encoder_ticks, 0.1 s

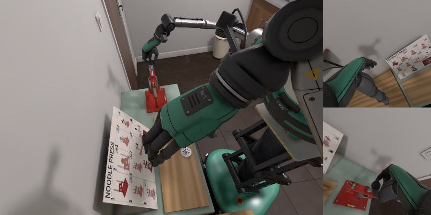R joints 77 81 -58 95 74 -71 24, 524 -474 334, 0 0 -100, 98 -20 0, 12, tips 13 29 124, 15 68 125, 6 45 63, -10 43 56, -22 41 51. L joints 106 33 -51 88 67 -112 43, 512 155 562, 0 0 -100, -100 0 0, 96, tips 15 12 123, 21 -106 124, 4 -106 125, -13 -107 122, -28 -104 102. Torso joints 290. Base. Camera 553 306 837, -4 -66 -75, -98 17 -9
2925,2975,1389,3124,2887,1240,2326,12,13,29,124,15,68,125,6,45,63,-10,43,56,-22,41,51,3259,2427,1462,3055,2808,774,2541,96,15,12,123,21,-106,124,4,-106,125,-13,-107,122,-28,-104,102,290,0,0,2048

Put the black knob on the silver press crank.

2915,2977,1390,3085,2889,1260,2293,0,16,47,119,18,50,120,6,45,63,-10,43,56,-21,41,51,3259,2428,1463,3055,2808,774,2541,96,15,12,123,21,-106,124,4,-106,125,-13,-107,122,-28,-104,102,290,0,0,2048
